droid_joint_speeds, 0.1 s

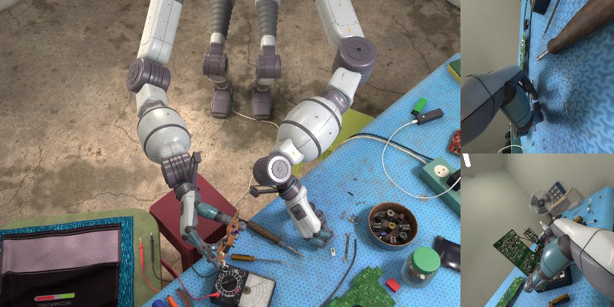R joints 101 12 -37 59 42 -19 74, 1160 3 141, 47 86 -19, 88 -45 15, 72, tips 20 -7 154, 22 120 155, 7 51 138. L joints 125 20 -87 57 30 -92 38, 1035 275 7, -20 67 -72, -96 -28 0, 0, tips 24 -43 133, 27 -71 135, 9 -54 84. Torso joints 168. Camera 1746 44 1397, -56 -3 -83, -6 100 0

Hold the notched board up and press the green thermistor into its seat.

[0.00, 0.00, 0.00, 0.00, 0.00, 0.00, 0.00, 0.53, 0.000, 0.000, 0.000, 0.000, 0.000, 0.000, 0.000, 0.000, 0.000, 0.00, 0.00, 0.00, 0.00, 0.00, 0.00, 0.00, 0.93, 0.000, 0.000, 0.000, 0.001, -0.013, -0.001, 0.000, 0.001, 0.015, 0.000]
